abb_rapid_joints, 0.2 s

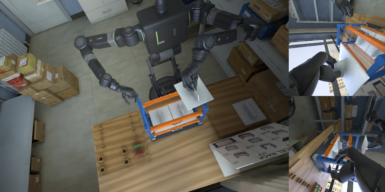R joints 91 110 -109 126 131 -30 -126, 341 -363 174, 77 0 -64, 0 100 0, 32, tips 15 23 124, 24 70 126, 6 70 125, -10 40 66, -21 39 59. L joints 94 30 -72 112 62 -61 -20, 491 -24 374, 77 -1 -64, 1 100 0, 0, tips 15 -39 124, 24 -53 126, 6 -53 125, -10 -42 56, -22 -42 51. Torso joints 366. Base. Camera 811 -237 1069, -47 -4 -88, 28 94 -19
T_ROB_R: MoveAbsJ [90.8,110.0,-108.6,126.4,130.7,-29.6,-125.7], vmax, fine, tool0;
T_ROB_R: g_MoveTo 31.5;
T_ROB_R: Set_thumb [14.8,23.3,124.5];
T_ROB_R: Set_index [23.8,70.0,125.6];
T_ROB_R: Set_middle [6.2,69.7,125.2];
T_ROB_R: Set_ring [-10.2,40.5,65.7];
T_ROB_R: Set_little [-21.1,38.7,59.5];
T_ROB_L: MoveAbsJ [93.5,29.6,-72.1,111.9,62.2,-60.8,-19.8], vmax, fine, tool0;
T_ROB_L: g_MoveTo 0.0;
T_ROB_L: Set_thumb [15.2,-39.0,124.3];
T_ROB_L: Set_index [23.6,-53.4,125.8];
T_ROB_L: Set_middle [5.8,-52.8,125.0];
T_ROB_L: Set_ring [-10.4,-42.5,55.8];
T_ROB_L: Set_little [-21.9,-41.8,50.9];
Set_torso [366.4];
Set_base [0.0,0.0,0.0];

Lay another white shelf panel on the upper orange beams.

T_ROB_R: MoveAbsJ [90.7,110.0,-108.4,126.6,130.6,-29.6,-125.4], vmax, fine, tool0;
T_ROB_R: Set_thumb [14.7,23.1,124.5];
T_ROB_R: Set_index [23.8,70.2,125.6];
T_ROB_R: Set_ring [-10.3,40.4,65.9];
T_ROB_R: Set_little [-21.2,39.1,58.8];
T_ROB_L: MoveAbsJ [93.2,23.9,-74.2,114.0,55.7,-63.5,-11.7], vmax, fine, tool0;
T_ROB_L: Set_thumb [16.4,-54.1,119.0];
T_ROB_L: Set_index [21.4,-44.1,122.1];
T_ROB_L: Set_middle [5.4,-45.3,121.4];
T_ROB_L: Set_ring [-10.6,-42.8,55.5];
T_ROB_L: Set_little [-21.5,-41.7,50.9];
Set_torso [365.6];
Set_base [0.0,-0.1,0.0];
